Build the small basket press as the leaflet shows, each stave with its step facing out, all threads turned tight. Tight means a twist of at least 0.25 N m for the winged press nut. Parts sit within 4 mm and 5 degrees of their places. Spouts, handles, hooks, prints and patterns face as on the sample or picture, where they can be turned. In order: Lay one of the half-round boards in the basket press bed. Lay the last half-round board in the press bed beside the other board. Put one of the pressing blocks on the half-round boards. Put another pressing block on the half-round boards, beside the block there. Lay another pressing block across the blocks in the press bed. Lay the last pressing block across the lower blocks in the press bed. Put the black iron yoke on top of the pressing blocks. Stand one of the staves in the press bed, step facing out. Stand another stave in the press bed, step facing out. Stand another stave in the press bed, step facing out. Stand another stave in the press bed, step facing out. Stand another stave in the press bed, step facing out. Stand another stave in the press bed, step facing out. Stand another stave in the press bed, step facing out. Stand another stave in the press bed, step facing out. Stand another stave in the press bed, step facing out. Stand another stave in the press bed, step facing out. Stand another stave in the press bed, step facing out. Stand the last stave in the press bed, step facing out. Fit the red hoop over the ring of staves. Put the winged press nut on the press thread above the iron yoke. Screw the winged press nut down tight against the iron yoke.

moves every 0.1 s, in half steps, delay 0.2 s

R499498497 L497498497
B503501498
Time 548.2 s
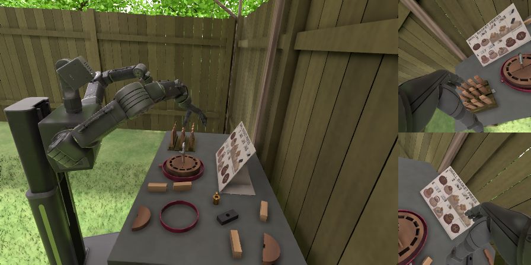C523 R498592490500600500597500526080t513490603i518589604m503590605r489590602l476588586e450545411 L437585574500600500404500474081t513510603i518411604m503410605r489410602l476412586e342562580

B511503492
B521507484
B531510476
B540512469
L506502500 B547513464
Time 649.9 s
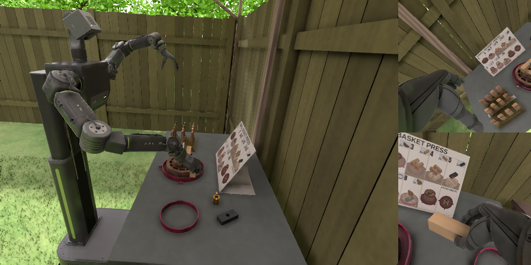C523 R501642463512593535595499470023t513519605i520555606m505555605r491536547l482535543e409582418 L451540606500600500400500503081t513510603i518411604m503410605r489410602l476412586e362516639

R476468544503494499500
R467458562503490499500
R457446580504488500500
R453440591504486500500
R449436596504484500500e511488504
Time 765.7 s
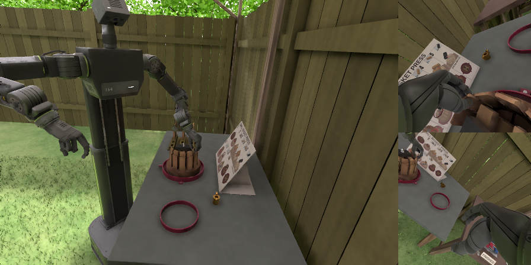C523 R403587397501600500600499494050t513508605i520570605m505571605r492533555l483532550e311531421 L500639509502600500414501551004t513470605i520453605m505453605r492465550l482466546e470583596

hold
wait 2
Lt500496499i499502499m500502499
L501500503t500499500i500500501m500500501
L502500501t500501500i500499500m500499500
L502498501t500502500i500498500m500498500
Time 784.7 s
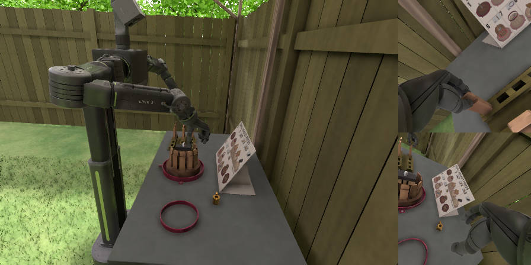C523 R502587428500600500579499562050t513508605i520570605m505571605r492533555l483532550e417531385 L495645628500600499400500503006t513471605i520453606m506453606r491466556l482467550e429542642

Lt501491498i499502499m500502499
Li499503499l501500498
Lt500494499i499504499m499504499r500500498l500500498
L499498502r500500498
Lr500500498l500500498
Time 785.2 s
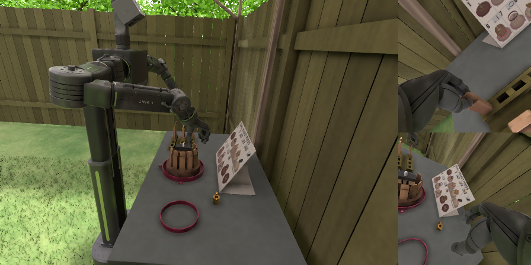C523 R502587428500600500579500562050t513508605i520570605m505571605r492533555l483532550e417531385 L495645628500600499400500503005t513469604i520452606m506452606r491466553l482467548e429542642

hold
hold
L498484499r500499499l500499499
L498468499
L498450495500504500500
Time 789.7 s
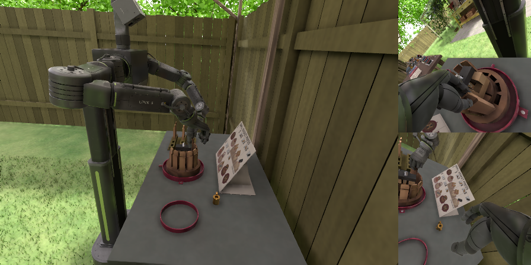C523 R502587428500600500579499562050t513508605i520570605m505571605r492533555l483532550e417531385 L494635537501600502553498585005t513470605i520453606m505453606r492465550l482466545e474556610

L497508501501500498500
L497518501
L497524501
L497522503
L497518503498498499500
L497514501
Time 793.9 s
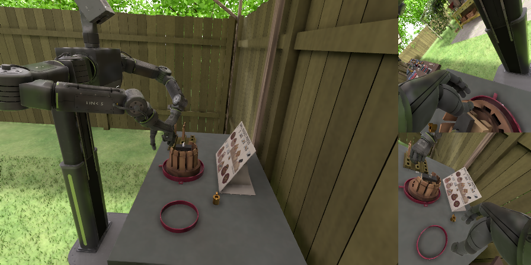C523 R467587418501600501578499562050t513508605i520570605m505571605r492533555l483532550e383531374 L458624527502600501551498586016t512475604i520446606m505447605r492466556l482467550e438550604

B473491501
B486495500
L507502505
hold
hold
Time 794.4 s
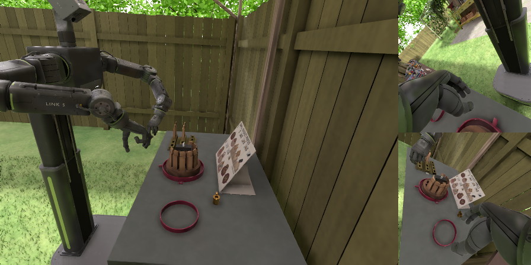C523 R448587413501600501578499563050t513508605i520570605m505571605r492533555l483532550e365531369 L439623521502600501551498586016t512475604i520446606m505447605r492466556l482467550e419550598

hold
hold
hold
hold
hold
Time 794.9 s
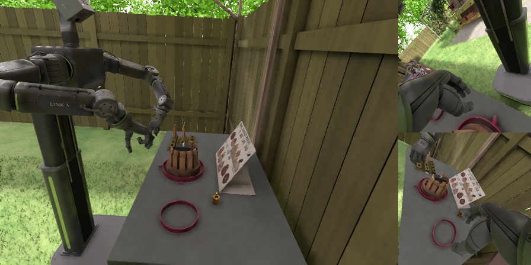C523 R450588413500600500578500563050t513508605i520570605m505571605r492533555l483532550e365531369 L441624522502600501551498586016t512475604i520446606m505447605r492466556l482467550e419550598

hold
L505502515500492500500t500503500i500497499m500497500
L509502532500482500500
L516504556500466500500
L525506577500452500500i500499500
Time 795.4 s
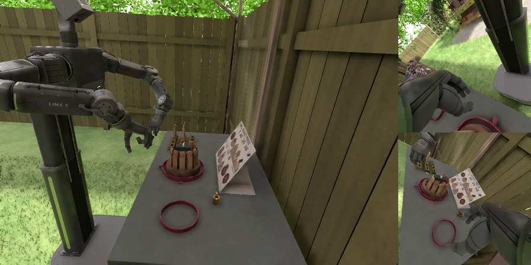C523 R450588413500600500578500563050t513508605i520570605m505571605r492533555l483532550e365531369 L441624522502600501550498587017t512475604i520446606m505446605r492466556l482467550e419550598

L537510597500440500500
L544512610498432499500
L546512617498426499500e438482553
R497498501 L547512620500424500500
L546512617500426500500
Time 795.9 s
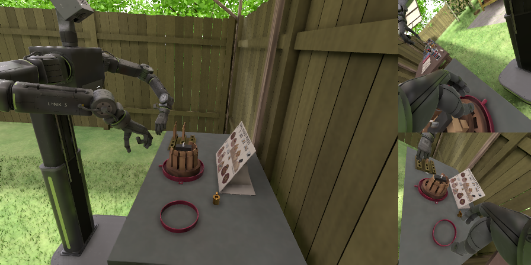C523 R449587413500600501578499563050t513508605i520570605m505571605r492533555l483532550e365531369 L447626539501600501515498599022t512478604i520444605m505444605r492466556l482467550e408549609

L544514617500426500500
L544512617500426500500
L546512617501426498500
L548512618501426498500
L548512618501426498500e488488508
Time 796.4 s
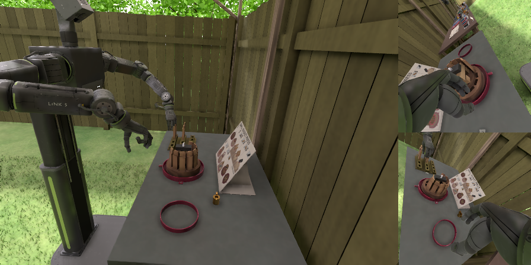C523 R449587413500600500578499563050t513508605i520570605m505571605r492533555l483532550e365531369 L458629565499600501458499591022t512478604i520444605m505444605r492466556l482467550e396545618

L546512617500424500500
L546512616501426498500
L546512616501426498500
L545512613501428498500
L541510603501434498500
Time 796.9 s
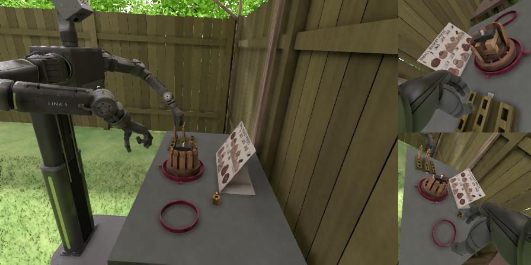C523 R449587413500600500578499563050t513508605i520570605m505571605r492533555l483532550e365530369 L468632592499600500415499553022t512478604i520444605m505444605r492466556l482467550e393543620

L535508585501444498500e531498487
L527506562501460498500
L518502542501474498500
L509500521503486499500
hold
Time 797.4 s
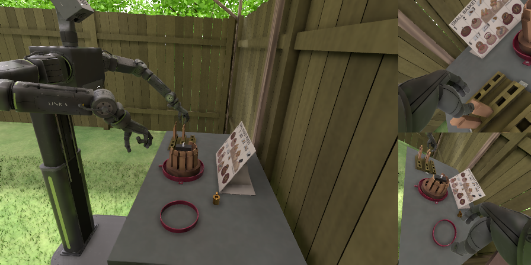C523 R449587413500600500578499563050t513508605i520570605m505571605r492533555l483532550e365531369 L477634613500600499400500509022t512478604i520444605m505444605r492466556l482467550e396543618

hold
L498500499500500500500
hold
hold
hold
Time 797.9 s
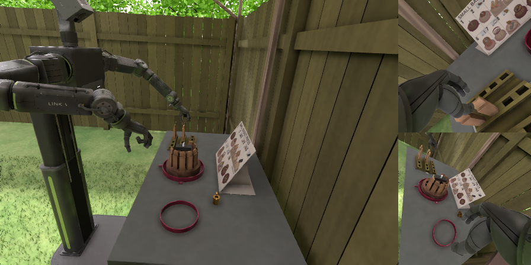C523 R449587413500600500578499563050t513508605i520570605m505571605r492533555l483532550e365531369 L478635616500600500400500503022t512478604i520444605m505444605r492466556l482467550e398543618

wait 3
L497500497
hold
hold
L498498499
hold
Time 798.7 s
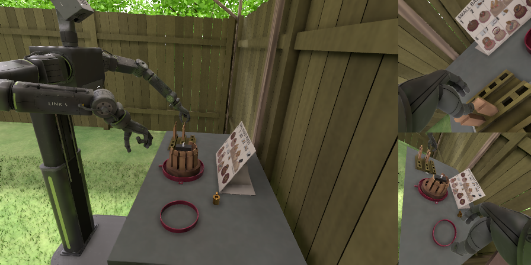C523 R449587413500600500578499563050t513508605i520570605m505571605r492533555l483532550e365531369 L478635615500600500400500503022t512478604i520444605m505444605r492466556l482467550e398543618

hold
L496512499t500499500i500501500m500501500
L494526498t501496500r500500499
L494538498t500499500r500500499
L496540500t500499500
L497538501t500496499i500502499m500502499r500500499l500500499
L498530499t500497500i500504500m500504500r500500501l500500501
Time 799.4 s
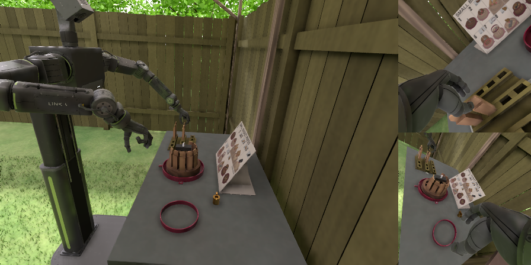C523 R449587413500600500578499563050t513508605i520570605m505571605r492533555l483532550e365531369 L478640615500600500400500503019t513476604i520445605m505444605r492466555l482467550e399545616

L496518499
Lt500498501m500503501r500500501l500500501
Lt500498501i500504501m500504501
Lt500497500i500504500m500504500
Lt500495500i500505500m500505500
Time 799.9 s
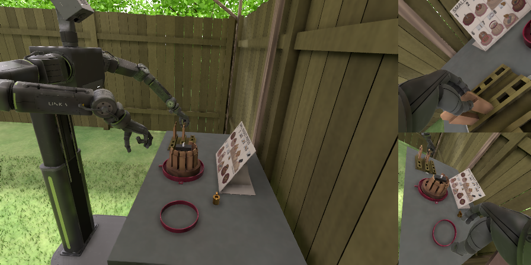C523 R449587413500600500578499563050t513508605i520570605m505571605r492533555l483532550e365531369 L478645615500600500400500503012t513473604i520448605m505448605r492466556l482467551e401550614

Lt500495500i500506500m500506500
Lt499500500
Lt500496498i499502499m500502498r500500499l500500499
Lt501492497r500500497l501500498
L498492499
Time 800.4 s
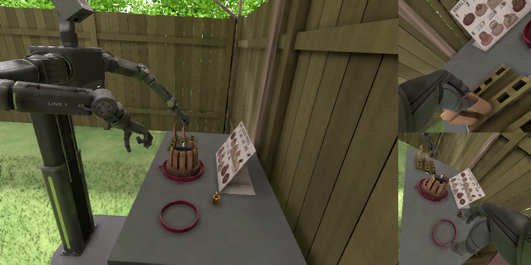C523 R449587413500600500578499563050t513508605i520570605m505571605r492533555l483532550e365531369 L478645615500600500400500503005t512472605i520454606m505454606r492466556l482467550e401550614

L498476499t501490498i500504499m500504499l501500498
L499458497500502500500t501492498r500500498l500500498
L497442490500506500500e489462517
L500442468500522500500
L503456432500546500500r500499498l500499498
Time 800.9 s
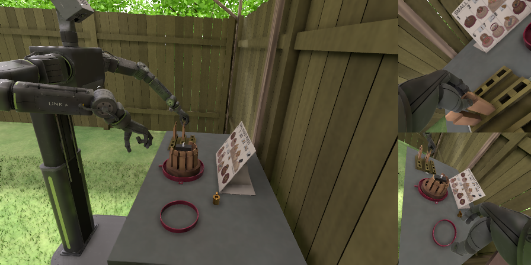C523 R449587413500600500578500563050t513508605i520570605m505571605r492533555l483532550e365531369 L478640615500600500400500504004t513469605i521453606m505453606r492466552l482467547e400547616

L509472402500568500500
L511482386500580500500
L512486380498584499500
L510488379497584501500
L510488379497584501500e549528459
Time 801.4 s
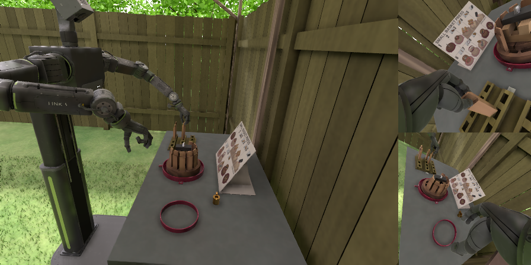C523 R449587413500600500578500563050t513508605i520570605m505571605r492533555l483532550e365530369 L480633598500600501410499544004t513470605i521453606m505453606r492466550l482466545e399546616

L511488382498584499500
L511488382498584499500
L511488382500584500500
L511490382500582500500
L509492385500578500500e575516409
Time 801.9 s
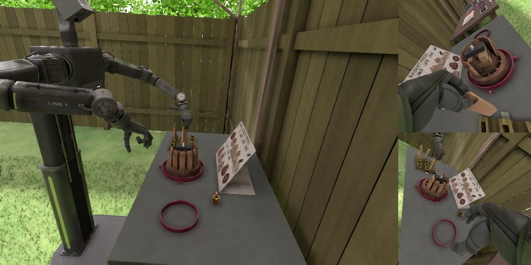C523 R449587413500600500578500563050t513508605i520570605m505571605r492533555l483532550e365530369 L483631572500600500455500589004t513470605i521453606m505453606r492466550l482466545e408552608

L506498393500564500500
L503502406500540500500
L499506426500518500500
L495506448500506500500i498505498r500499499
L495504470
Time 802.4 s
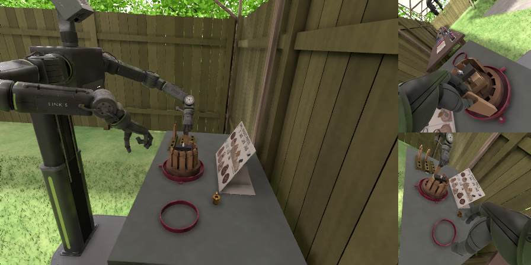C523 R449587413500600500578499563050t513508605i520570605m505571605r492533555l483532550e364531369 L485630548500600500502500600004t513470605i521453606m505453606r492466550l482466545e423556590

hold
hold
hold
hold
hold
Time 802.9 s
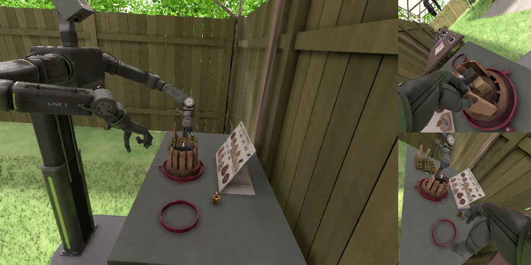C523 R449587413500600500578499563050t513508605i520570605m505571605r492533555l483532550e364531369 L485631542500600500503500600004t513470605i520453606m505453606r492465549l482466545e424557587

L497498503
hold
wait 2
L498500499498500499500
L498504495
L497504490499502497500
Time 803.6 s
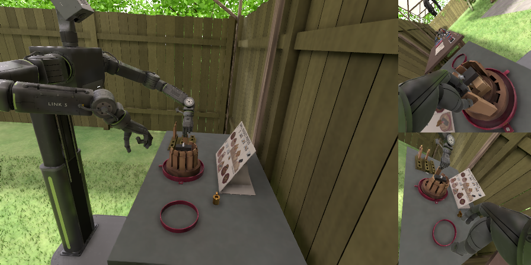C523 R449587413500600500578499563050t513508605i520570605m505571605r492533555l483532550e364531369 L485631542500600500503500600004t513470605i520453606m505453606r492465549l482466545e424557587

L496504490499502497500
L496504490497502497500
L496506490
L497508492
L497510497
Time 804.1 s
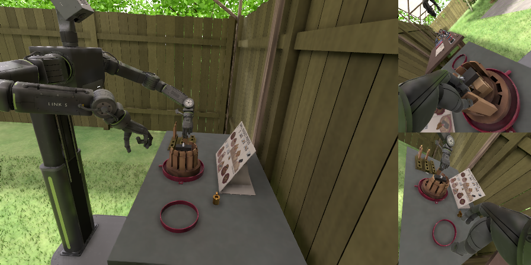C523 R449587413500600500578499563050t513508605i520570605m505571605r492533555l483532550e364531369 L485632540501600499504501600004t513470605i520453606m505453606r492465549l482466545e424558586

L497512501
L497510501
L497506501
hold
hold
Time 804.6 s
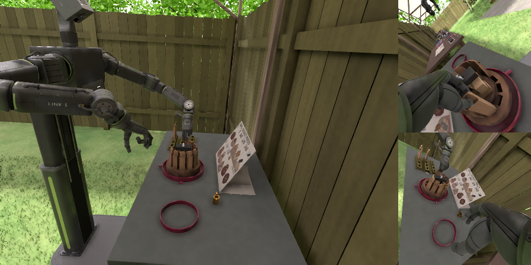C523 R449587413500600500578499563050t513508605i520570605m505571605r492533555l483532550e364531369 L484635539501600498504502600004t513470605i520453606m505453606r492465549l482466545e424560585

hold
L497508501
L497518501
L497524501
L497524501501498498500i500504499m499505498
L497520501
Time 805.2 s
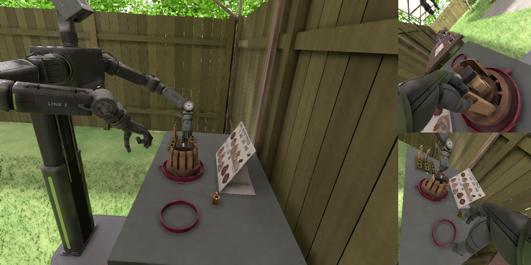C523 R449587413500600500578499563050t513508605i520570605m505571605r492533555l483532550e364531369 L485637539501600498504502600004t513470605i520453606m505453606r492465549l482466545e424561583

L497514501
hold
L497502501
hold
hold
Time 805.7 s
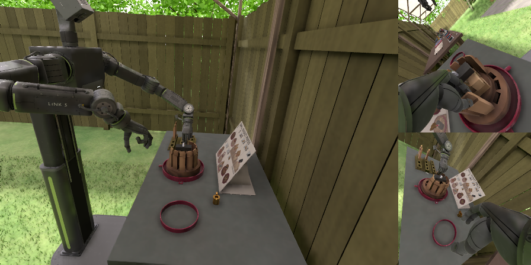C523 R449587413500600500578499563050t513508605i520570605m505571605r492533555l483532550e364531369 L485641539502600499504501600004t513470605i521453606m505453606r492465549l482466545e424564581

L499500504t501494498m500503498
Lt500498500i500501500m500501500
L498498506t500501500i500499500m500499500
Lt500501500i500498500m500499500
L497488503t500502500i500498500m500498500
L497476503t500499500i500501500m500501500e506484511
L497462503t500502500i500498500m500498500e503474520
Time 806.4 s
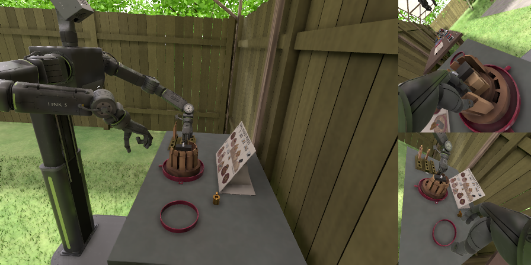C523 R449587413500600501578499563050t513508605i520570605m505571605r492533555l483532550e364531369 L485641540502600499504501600007t513472605i521452606m505452606r492465549l482466545e424564581

L494454509500496500500t500507499i499492499m500492499r500500502l500500501e498470532
L488458536500480500500t500506499l500501502e479472558
L477468568500460500500l500502503e457470586
L466484601499442502500r500500502e433472603
L459494619497432501500e422472603
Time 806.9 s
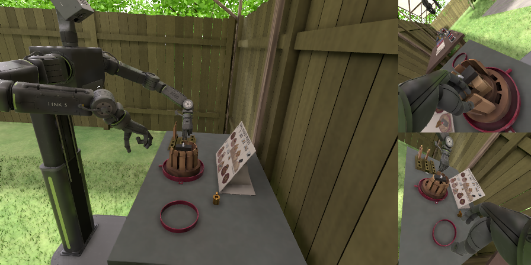C523 R449587413500600501578499563050t513508605i520570605m505571605r492533555l483532550e364531369 L484634541502600499500501600018t513476604i520446605m505446605r492465551l482466546e423558588

L458502627497426501500l501500501e418470592
L457504629499426502500r499500502
L458506627499424502500m501500500
L458506626499424502500i500501500l500499501
L458506626499424502500r500501501
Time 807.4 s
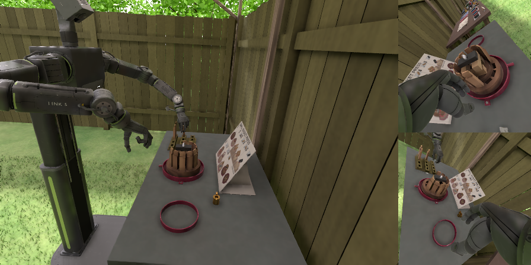C523 R449587413500600500578499563050t513508605i520570605m505571605r492533555l483532550e364530369 L476632567502600500451501587022t513478604i520443605m505444605r492465553l482468549e406551610

L458504627499426502500
L460504628500426500500e449460531
L460504626500426500500r500501501e455466525
L464504613500432500500e460478519
L468504595499442502500
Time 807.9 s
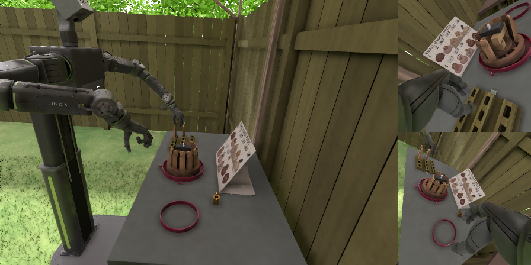C523 R449587413500600500578499563050t513508605i520570605m505571605r492533555l483532550e365530369 L467634595500600500411500546021t513478604i520444605m506444605r491466555l482467550e391543621

L476502570500456500500
L484502550500470500500
L491500527
hold
L499498502500498500500
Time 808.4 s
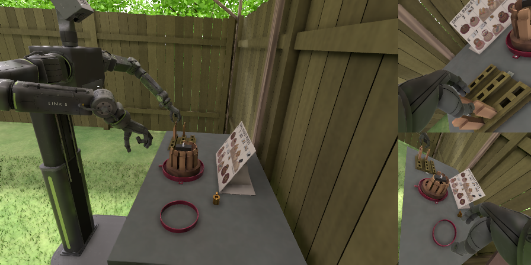C523 R449587413500600500578499563050t513508605i520570605m505571605r492533555l483532550e365530369 L461635615500600500400500506021t513478604i520444605m506444605r491466555l482467550e383541624

L498498499
hold
hold
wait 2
L497514497t500498500i500502500m500503500
L496528494i500501500m500501500
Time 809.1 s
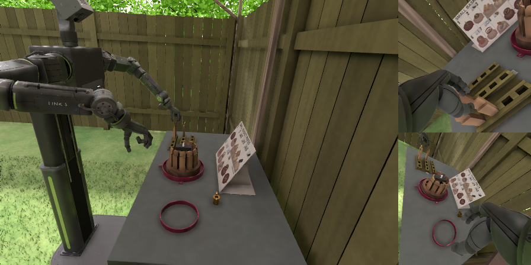C523 R449587413500600500578499563050t513508605i520570605m505571605r492533555l483532550e365530369 L460635616500600500400500503021t513478604i520444605m506444605r491466555l482467550e382541624

L493540495t500495499i500503499m499503499r500500498l500500499
L494542498t500497500i500504500m500504500r501500500l500500501
L496538499t500497500
L498530499t500498501i500503501m500504501r500500501l500500501
L498518499t500497500i500504500m500505500
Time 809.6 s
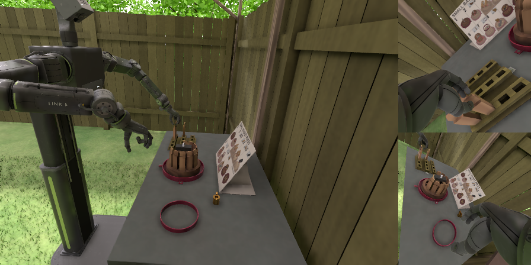C523 R449587413500600500578499563050t513508605i520570605m505571605r492533555l483532550e365530369 L460642616500600500400500503014t513474604i520448605m505448605r492467555l482467550e384544623

Lt500497500i500505500m500505500
Lt500496500i500506500m500506500
Li500505500m500505500
Lt500499499i500501499m500501499
Lt500493498i499502499m499502498r500499499l500500498
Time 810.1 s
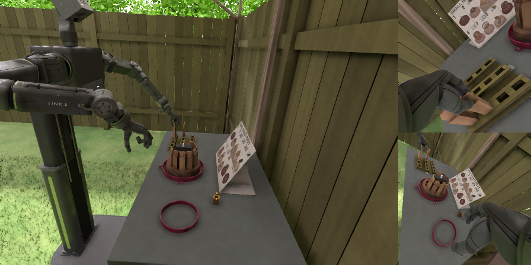C523 R449587413500600500578499563050t513508605i520570605m505571605r492533555l483532550e365530369 L460645616500600500400500503006t513472605i520453606m506454606r492467555l482467550e386547622

Lr500500497l501500498
Lt500492498i499503499m500503499
Li499504499m500504499r500500498l501500498
Lt501494498r500500498l500500498
L499498497r500500498
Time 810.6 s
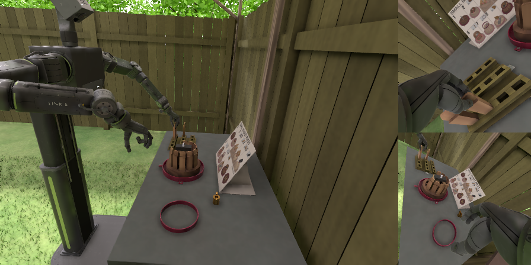C523 R449587413500600500578500563050t513508605i520570605m505571605r492533555l483532550e365530369 L460645616500600500400500503005t513471604i520453606m505454606r492466553l482467548e386547622

hold
Lr500499498l500499498
hold
hold
L498484499
L498468499
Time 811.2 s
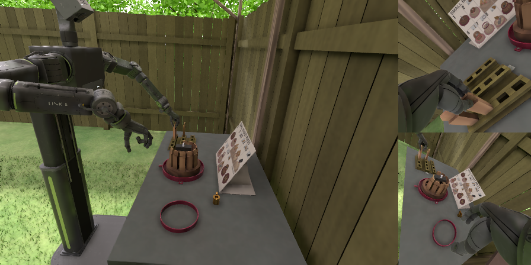C523 R449587413500600500578499563050t513508605i520570605m505571605r492533555l483532550e365530369 L460645615500600500400500503005t513471604i520454606m505454606r492466550l482466545e386547622

L498450495
L500440485500506500500
L503448449500520500500
L508464415500536500500
L512478389500548500500
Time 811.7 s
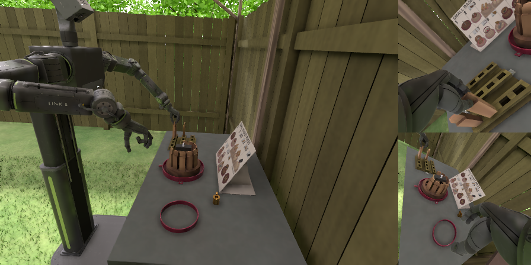C523 R449587413500600500578500563050t513508605i520570605m505571605r492533555l483532550e365530369 L460636614500600500400500505004t513471604i520454606m505454606r492465550l482466545e383543623

L515486377500554500500e549496485
L517488371500556500500e555496481
L516488373500556500500
L514488372500556500500
L514488372500556500500
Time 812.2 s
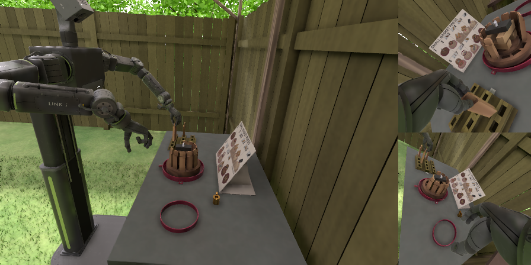C523 R449587413500600500578500563050t513508605i520570605m505571605r492533555l483532550e365531369 L464632589500600501409500542004t513471604i520454606m505454606r492465550l482466545e389541622

L513488371500558500500
L514490372500558500500
L516492375498554499500
L518494380498548499500e565522446
L519500398498534499500e561520445
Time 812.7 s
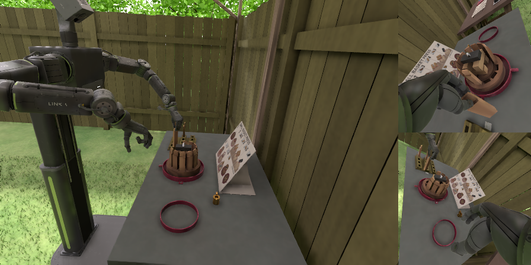C523 R449587413500600500578499563050t513508605i520570605m505571605r492533555l483532550e365531369 L468630561500600501436499576004t513471604i520454606m505454606r492465550l482466545e403543615

L524506419500520500500e554516446
L520508444t500494498e541514456
L515506463
L507502481
hold
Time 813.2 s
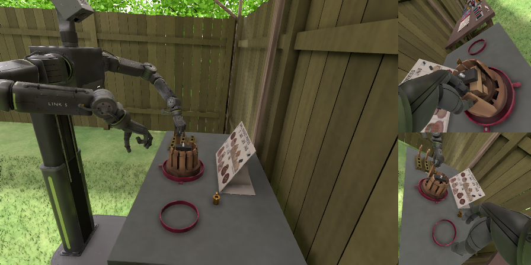C523 R449587413500600500578499563050t513508605i520570605m505571605r492533555l483532550e365530369 L473631541500600501452499588005t513471604i520454606m505454606r492465550l482466545e416547603

hold
hold
hold
hold
L497500503
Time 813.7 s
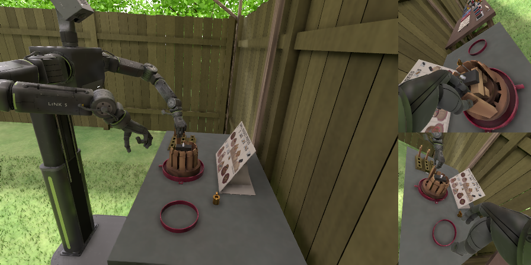C523 R449587413500600500578499563050t513508605i520570605m505571605r492533555l483532550e364531369 L474631539500600501452500588005t513471604i520454606m505454606r492465550l482466545e418547601

hold
hold
hold
L499500497498502499500
L501502492496504499500
L500504489496504499500
